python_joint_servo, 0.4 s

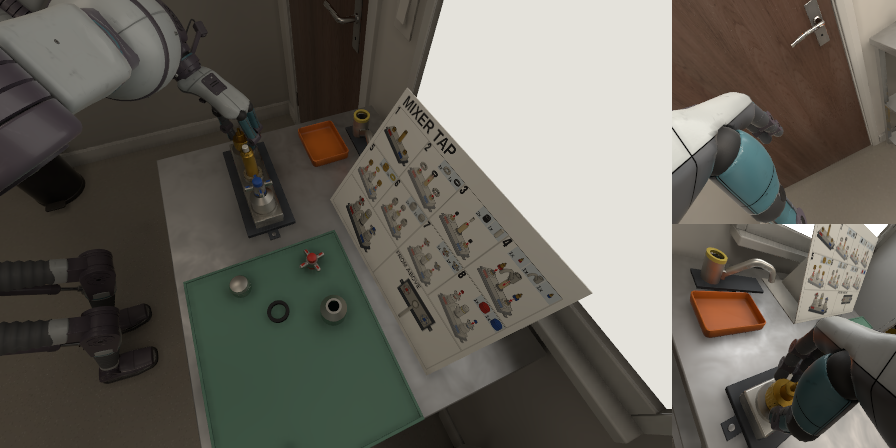R joints 156 17 -117 105 88 -94 135, 728 -5 79, 0 0 -100, 58 -82 0, 31, tips 21 33 153, 34 84 154, 8 84 154. L joints 90 67 -19 108 69 -97 24, 705 475 205, 0 0 -100, -100 0 0, 119, tips 22 14 152, 30 -130 154, 6 -130 154. Torso joints 279. Base. Camera 691 -611 618, 23 47 -85, 91 -41 2
right.servo_j([2.721, 0.290, -2.039, 1.826, 1.536, -1.635, 2.363])
right.gripper.move(0.031)
right.move_thumb(0.021, 0.033, 0.153)
right.move_index(0.034, 0.084, 0.154)
right.move_middle(0.008, 0.084, 0.154)
left.servo_j([1.578, 1.163, -0.325, 1.887, 1.201, -1.688, 0.422])
left.gripper.move(0.119)
left.move_thumb(0.022, 0.014, 0.152)
left.move_index(0.030, -0.130, 0.154)
left.move_middle(0.006, -0.130, 0.154)
torso.move(0.279)
base.move(0.000, 0.000, 0.000)

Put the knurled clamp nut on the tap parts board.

right.servo_j([2.632, 0.561, -1.917, 2.021, 1.188, -1.266, 1.587])
right.gripper.move(0.016)
right.move_thumb(0.023, 0.053, 0.147)
right.move_index(0.033, 0.073, 0.152)
right.move_middle(0.008, 0.074, 0.151)
